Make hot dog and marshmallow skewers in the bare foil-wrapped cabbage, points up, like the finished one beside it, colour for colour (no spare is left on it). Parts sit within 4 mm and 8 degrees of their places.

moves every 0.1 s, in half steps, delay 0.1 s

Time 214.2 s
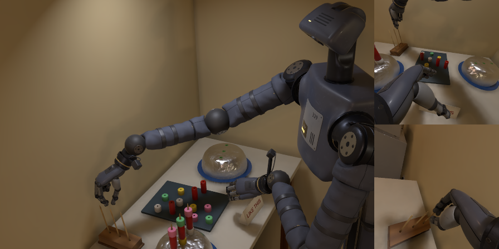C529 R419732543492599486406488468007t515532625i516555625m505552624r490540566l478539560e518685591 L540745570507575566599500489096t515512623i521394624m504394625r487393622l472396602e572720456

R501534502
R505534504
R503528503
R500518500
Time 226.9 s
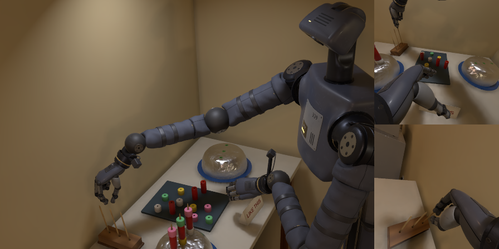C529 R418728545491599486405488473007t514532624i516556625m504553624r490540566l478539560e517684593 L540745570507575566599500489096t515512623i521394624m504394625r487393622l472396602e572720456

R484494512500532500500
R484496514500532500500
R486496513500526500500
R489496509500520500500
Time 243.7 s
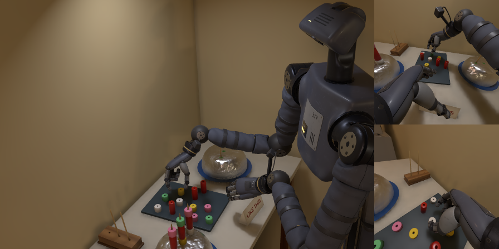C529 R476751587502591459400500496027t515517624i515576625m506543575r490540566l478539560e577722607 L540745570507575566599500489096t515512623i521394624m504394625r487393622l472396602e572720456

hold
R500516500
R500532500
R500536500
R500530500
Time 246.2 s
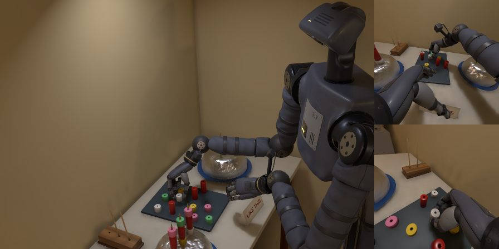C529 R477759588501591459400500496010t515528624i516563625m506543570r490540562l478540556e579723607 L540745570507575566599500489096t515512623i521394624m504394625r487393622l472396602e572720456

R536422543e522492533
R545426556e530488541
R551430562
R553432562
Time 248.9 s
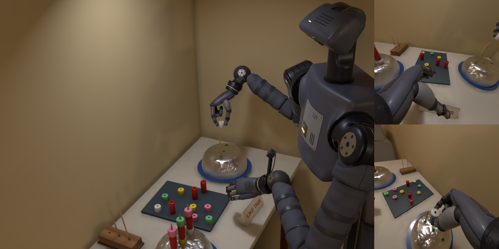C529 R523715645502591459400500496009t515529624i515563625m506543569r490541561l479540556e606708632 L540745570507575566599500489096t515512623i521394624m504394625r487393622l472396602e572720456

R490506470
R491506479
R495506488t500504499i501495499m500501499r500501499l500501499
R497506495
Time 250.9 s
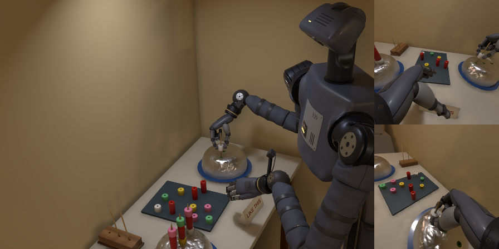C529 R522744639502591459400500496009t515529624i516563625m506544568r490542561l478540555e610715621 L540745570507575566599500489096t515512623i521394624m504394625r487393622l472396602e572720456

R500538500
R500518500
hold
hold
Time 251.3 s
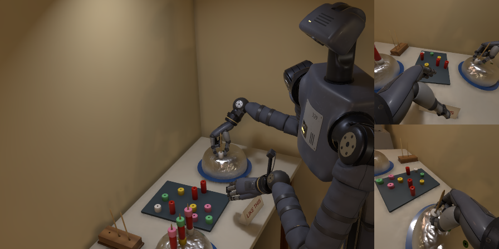C529 R521749639502591459400500496009t515529624i516563625m506544568r490542561l478540555e610716619 L540745570507575566599500489096t515512623i521394624m504394625r487393622l472396602e572720456

R500502500t501503499i500497499
Rt500501500i500499500
R500500500t500499500i500501500
R500494500t500498500i500502500
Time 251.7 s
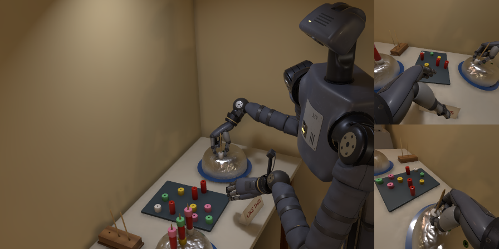C529 R521749639502591459400500496011t515528624i516564626m506544568r490542561l478540555e610716619 L540745570507575566599500489096t515512623i521394624m504394625r487393622l472396602e572720456

R501488502t500497500i500503500
R500478508t500496500i500504500
R500462516t501491500i500510500m500500502r500500502l500500502e491492516
R499446520r500498503e489488524
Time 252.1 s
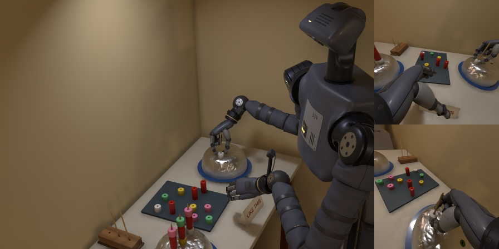C529 R521744641502591459400500496018t515523624i516569626m506544568r490542561l478540555e609715621 L540745570507575566599500489096t515512623i521394624m504394625r487393622l472396602e572720456

R499428512t500495500m500500502r500498503e493486527
R501416498t500498500m500499504r500499503l500500502e495486526
R502410471m500499504
R502412449l501499502
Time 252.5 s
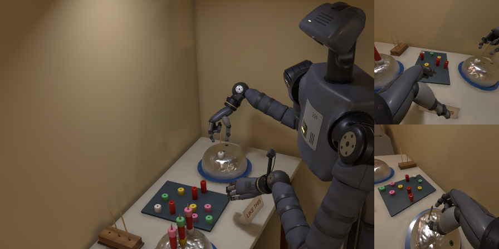C529 R521727640502591459400500496026t515518624i516575625m506543573r491540565l478540558e608712626 L540745570507575566599500489096t515512623i521394624m504394625r487393622l472396602e572720456

R497418435r500500501
R489428428l500499501
R470462421
R454500419
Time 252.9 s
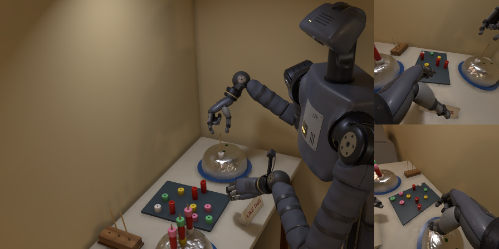C529 R519713625502592460400500496026t515518624i516575625m506543574r491540566l478539559e606712627 L540745570507575566599500489096t515512623i521394624m504394625r487393622l472396602e572720456

R445534422
R442556432
R444568441e473526461
R447574446e472526457
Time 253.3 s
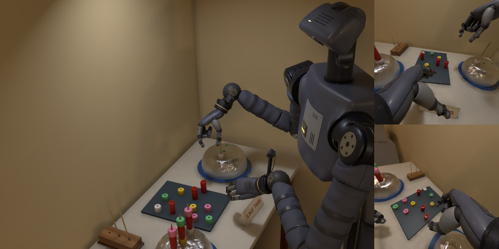C529 R507724610502591459400501496026t515518624i516575625m506543574r491540566l478539559e600716622 L540745570507575566599500489096t515512623i521394624m504394625r487393622l472396602e572720456

R446576448
R445578450
R447578452
R454576456
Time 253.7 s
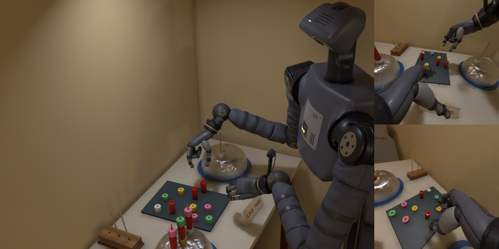C529 R496740599502591459400501496026t515518624i516575625m506543574r491540566l478539559e594721614 L540745570507575566599500489096t515512623i521394624m504394625r487393622l472396602e572720456

R470568473
R487556488
R497532497
hold
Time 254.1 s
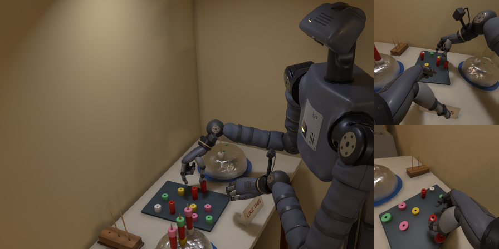C529 R491752595502591459400500496026t515518624i516575625m506543574r491540566l478539559e592722609 L540745570507575566599500489096t515512623i521394624m504394625r487393622l472396602e572720456

hold
hold
R501516502t500505500i500496500
R501532502i500495500
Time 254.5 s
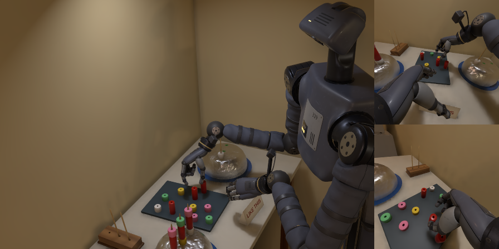C529 R491753595502591459400500496025t515519624i516574625m506543574r491540566l478539559e593723609 L540745570507575566599500489096t515512623i521394624m504394625r487393622l472396602e572720456

R502544501t500505500i500495500
R500548500t500504500i500495500e502506486
R500538500t500504500i500495500e501504488
R500520500t500504500i500495500e500502492
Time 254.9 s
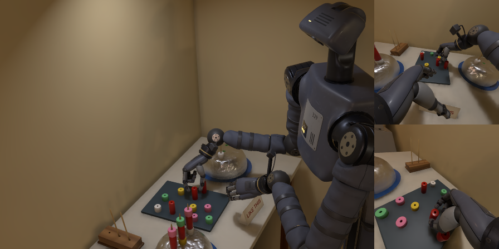C529 R492762595502591459400500496016t515525625i516568626m506543574r491540566l478539559e593723607 L540745570507575566599500489096t515512623i521394624m504394625r487393622l472396602e572720456

R500508500t500505500i500495500
Rt500505500i500495500
Rt500505500i500494500
Rt500501500i500498500
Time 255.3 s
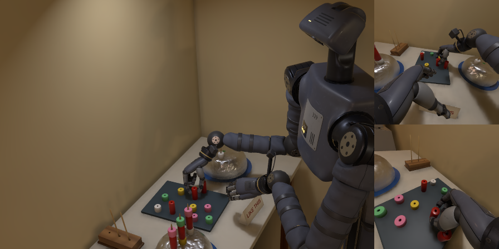C529 R492763595502591459400500496009t515529625i516563626m506543574r491540566l478539559e593723606 L540745570507575566599500489096t515512623i521394624m504394625r487393622l472396602e572720456

Rt500504498i500495498m500500499r499501499l501500499
Rm500500497r500500497l501500498
R500496500t500507499i501494499r500500497l501500497
R500472500t500507499m500500497r500500497
R501446502m500500497l500501498
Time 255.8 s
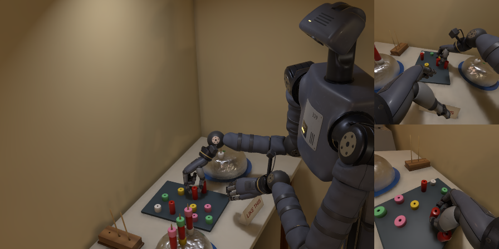C529 R492762595502591459400500496008t515529624i516562626m507543571r490540563l479539557e593723607 L540745570507575566599500489096t515512623i521394624m504394625r487393622l472396602e572720456

R505426512r500501498
R510418525
R515416544
R519418557
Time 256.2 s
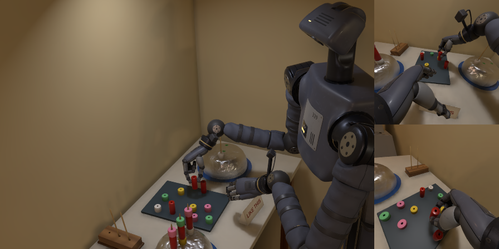C529 R493746599501591459400500496008t515530624i516562626m507544569r490541561l479540555e593721614 L540745570507575566599500489096t515512623i521394624m504394625r487393622l472396602e572720456

R522418564e497480547
R523418567e495478546
R523418567e493474548
R523420567
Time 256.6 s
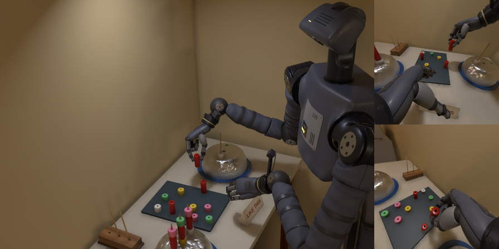C529 R497729613501591459400500496008t515530624i516562626m507543569r490541561l479540555e592716624 L540745570507575566599500489096t515512623i521394624m504394625r487393622l472396602e572720456

R525424567
R533428569
R544436572
R553448571
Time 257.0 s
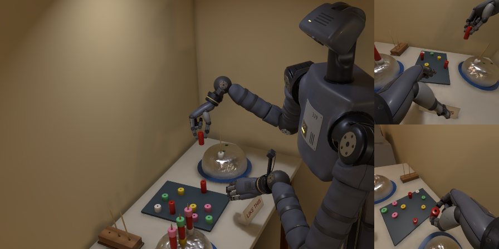C529 R504713628501591459400500496008t515530624i516562626m507543569r490541561l479540555e593710633 L540745570507575566599500489096t515512623i521394624m504394625r487393622l472396602e572720456

R563470565
R567488558
R562504546
R551512533e538496496
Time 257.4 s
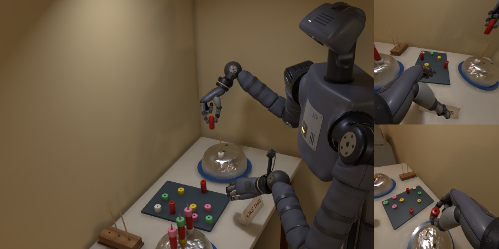C529 R517707642501591459400500496008t515530624i516562626m507543569r490541561l479540555e600707635 L540745570507575566599500489096t515512623i521394624m504394625r487393622l472396602e572720456

R538516521e539492500
R525512513e532490503
R513506506e518492503
R504502501
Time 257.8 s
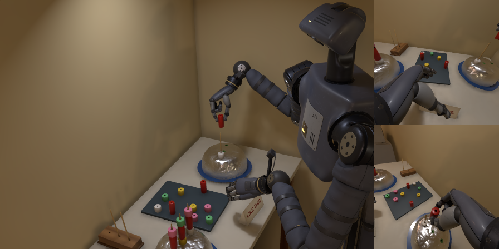C529 R524710646501591459400500496008t515530624i516562626m507543569r490541561l479540555e606706635 L540745570507575566599500489096t515512623i521394624m504394625r487393622l472396602e572720456

hold
hold
hold
Rt501506499i500493498
hold
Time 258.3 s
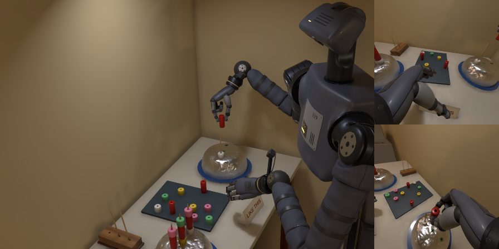C529 R524710646502591459400500496008t515530625i516562626m507543569r490541561l479540555e606706635 L540745570507575566599500489096t515512623i521394624m504394625r487393622l472396602e572720456

hold
R494502484
R490504468
R491504466
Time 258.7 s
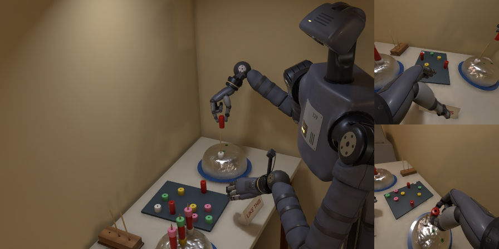C529 R523711643502591459400500496008t515529625i515562626m507543569r490541561l479540555e606707634 L540745570507575566599500489096t515512623i521394624m504394625r487393622l472396602e572720456

R493504473
R496506484
R498506493
R499506498
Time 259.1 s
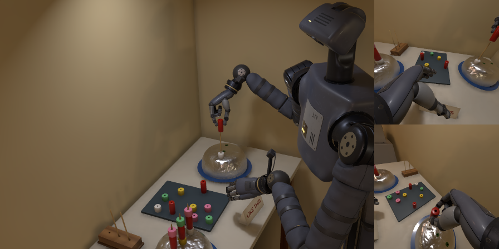C529 R522712639502591459400500496008t515529625i515562626m507543569r490541561l479540555e607708633 L540745570507575566599500489096t515512623i521394624m504394625r487393622l472396602e572720456

R500506500
R500506500
R501506498
R501510498
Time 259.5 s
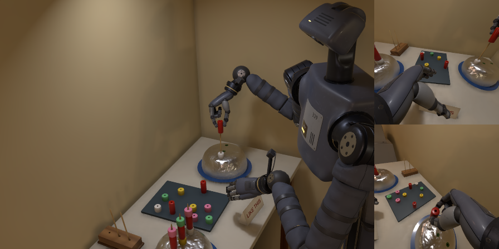C529 R522713639502591459400500496008t515529625i515562626m507543569r490541561l479540555e607708632 L540745570507575566599500489096t515512623i521394624m504394625r487393622l472396602e572720456

R500512500
hold
R500502500
hold
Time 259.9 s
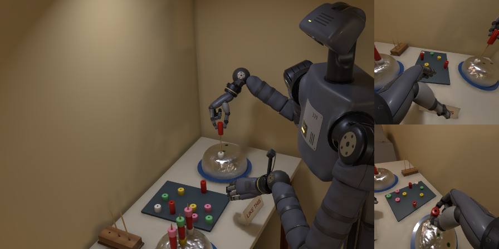C529 R522715639502591459400500496008t515529625i515562626m507543569r490541561l479540555e607709631 L540745570507575566599500489096t515512623i521394624m504394625r487393622l472396602e572720456

hold
R500522500
R499546502
R499564502
R500570500
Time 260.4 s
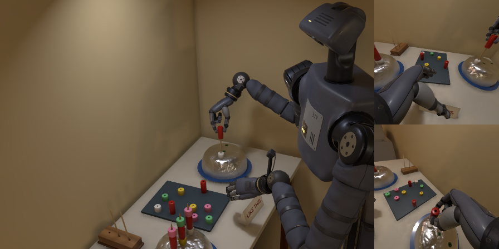C529 R522723639502591459400500496008t515529625i515562626m507543569r490541561l479540555e609710628 L540745570507575566599500489096t515512623i521394624m504394625r487393622l472396602e572720456

R500568500
R500558500
R500544500
R500528500
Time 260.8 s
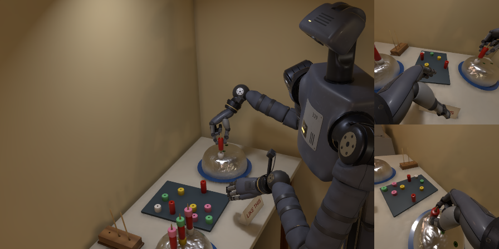C529 R522736639502591459400500496008t515529625i515562626m507543569r490541561l479540555e610713624 L540745570507575566599500489096t515512623i521394624m504394625r487393622l472396602e572720456

R500514500
hold
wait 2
R500502500t500503499i500497499
Rt501500500i500499500
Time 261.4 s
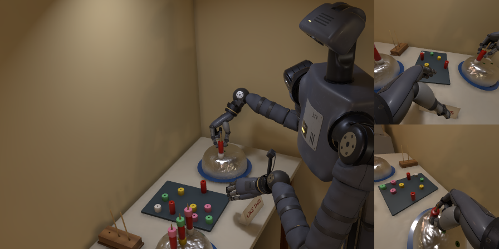C529 R522738639502591459400500496008t515529625i515562626m507543569r490541561l479540555e610713623 L540745570507575566599500489096t515512623i521394624m504394625r487393622l472396602e572720456

Rt500498500i500502500
R502494501t500497500i500503500
R501486502t500496500i500504500
R500478508t500493500i500508500m500500501r500500501l500500501
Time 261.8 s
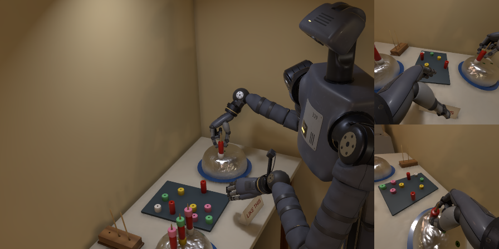C529 R522737640502591459400500496012t515526625i515564626m507543569r490541561l479540555e610713624 L540745570507575566599500489096t515512623i521394624m504394625r487393622l472396602e572720456

R500464516t500490499i500512499m500500502r500500502l500500502
R499450518t500493499m500499503
R499444496m500500504r500500502l500500502
R499450465r500500502e498502499
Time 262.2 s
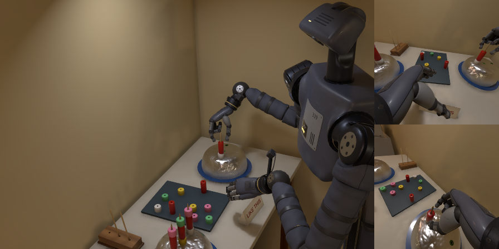C529 R522729642502591459400500496027t515517624i515576625m507543571r490541563l479540557e609711628 L540745570507575566599500489096t515512623i521394624m504394625r487393622l472396602e572720456

R503468430e506512479
R499488406r500500502l500499501e512518464
R491504398e510520457
R482516400m500500501e502522457
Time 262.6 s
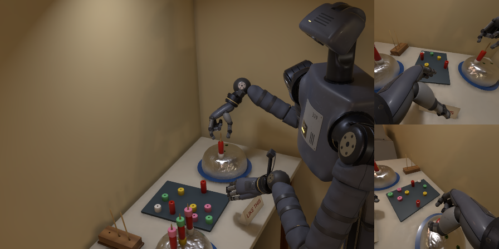C529 R522723627502591459400500496028t515517624i515577625m507543574r490541565l478540559e611714621 L540745570507575566599500489096t515512623i521394624m504394625r487393622l472396602e572720456

R473526403l501500501e493524459
R463532407e484524460
R458534412e478524461
R457538415e474522458
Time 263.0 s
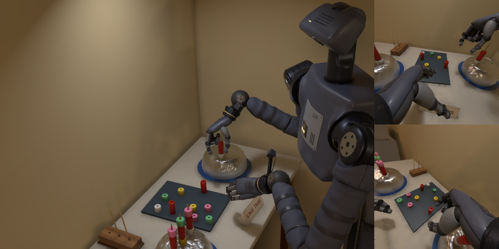C529 R515729606502591459400500496028t515517624i515577625m507543574r490541566l479539560e608719613 L540745570507575566599500489096t515512623i521394624m504394625r487393622l472396602e572720456

R454542417e471522455
R452544418e467520454
R450544420e470514473
R451544422e471510486
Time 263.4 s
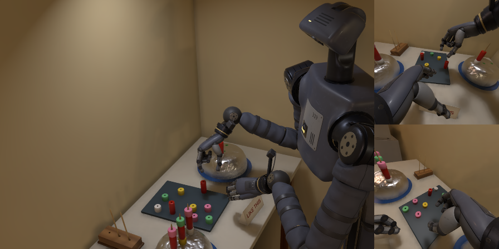C529 R506738588502591459400500496028t515517624i515577625m507543574r490541566l479539560e602723604 L540745570507575566599500489096t515512623i521394624m504394625r487393622l472396602e572720456

R451544422e469506493
R451544420e464506488
R454548425e463506492
R458550433e465506490
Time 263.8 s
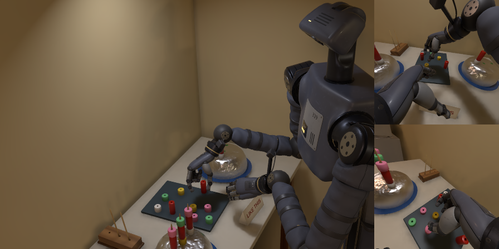C529 R495748571502591459400500496028t515517624i515577625m507543574r490541566l479539560e594725602 L540745570507575566599500489096t515512623i521394624m504394625r487393622l472396602e572720456

R472552457e480504490
R489546480e497502489
R499530496
hold
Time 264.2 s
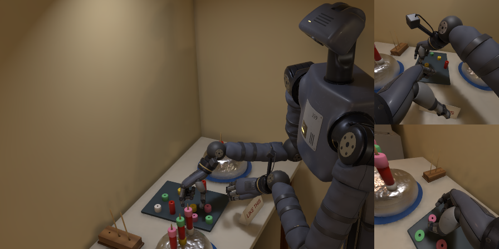C529 R490758563502591459400500496028t515517624i515577625m507543574r490541566l479539560e591725600 L540745570507575566599500489096t515512623i521394624m504394625r487393622l472396602e572720456

hold
hold
R500516500t500504500i500497500
R502530501i500496500
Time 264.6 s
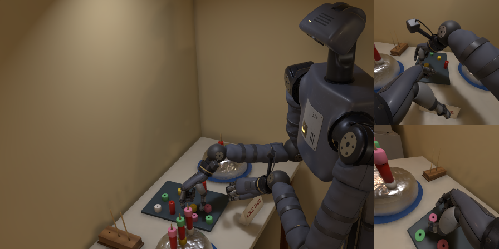C529 R490759563502591459400500496028t515517624i515577625m507543574r491541566l479539560e592725600 L540745570507575566599500489096t515512623i521394624m504394625r487393622l472396602e572720456

R502538501t500504500i500496500
R500538500t500503500i500496500
R500530500t500503500i500496500
R500518500t500503500i500496500
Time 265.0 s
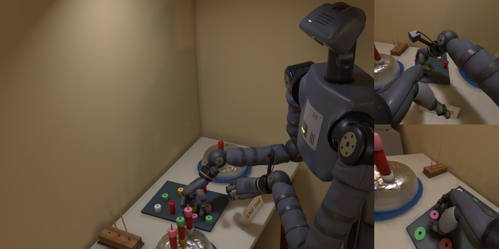C529 R490767563502591459400500496021t515522624i515571625m507543574r490541566l479539560e592725600 L540745570507575566599500489096t515512623i521394624m504394625r487393622l472396602e572720456

R500508500t500503500i500496500
Rt500503500i500496500
Rt500503500i500496500
R499500502t500503500i500496500
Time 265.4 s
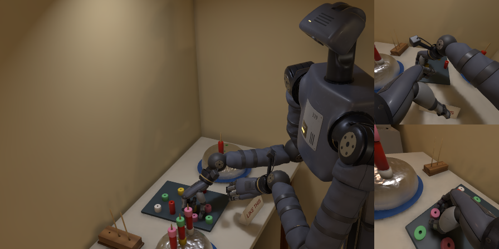C529 R490768563502591459400500496015t516525624i516567625m507543574r490541566l479539560e592725600 L540745570507575566599500489096t515512623i521394624m504394625r487393622l472396602e572720456

Rt500503500i500496500
Rt500503500i500496500
Ri500497499m500500499l500500499
Rm500500497r500500497l500500498
